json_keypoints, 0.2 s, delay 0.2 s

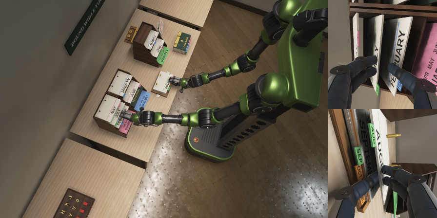R 546 -54 52, 95 -2 -31, 31 0 95, 0, tips 0 -11 146, 12 7 146, -12 7 147. L 742 372 198, 91 -3 -42, -42 1 -91, 18, tips 0 18 145, 12 -17 147, -12 -17 147. Base. Camera 434 808 1723, 5 -35 -94, -94 -32 7
{"right": {"points": [431.8, -52.1, 89.4, 542.7, -54.2, 42.4, 549.0, -54.3, 61.6], "thumb": [0.0, -10.6, 145.6], "index": [11.5, 6.6, 146.2], "middle": [-11.5, 6.8, 146.6]}, "left": {"points": [633.2, 375.9, 248.7, 733.9, 372.0, 181.0, 749.8, 371.7, 215.1], "thumb": [0.0, 17.8, 145.3], "index": [11.5, -17.1, 146.6], "middle": [-11.5, -16.9, 146.7]}, "base": [0.0, 0.0, 0.000]}

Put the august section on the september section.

{"right": {"points": [420.4, -51.3, 99.4, 524.7, -52.7, 38.7, 535.1, -52.8, 61.9], "thumb": [0.0, -14.6, 144.5], "index": [11.5, 13.1, 146.1], "middle": [-11.5, 13.0, 146.4]}, "left": {"points": [633.9, 375.8, 248.4, 734.5, 372.0, 180.5, 750.6, 371.6, 215.0], "thumb": [0.0, 17.6, 145.8], "index": [11.5, -17.6, 146.7], "middle": [-11.5, -16.5, 146.8]}, "base": [-0.1, -0.1, 0.000]}
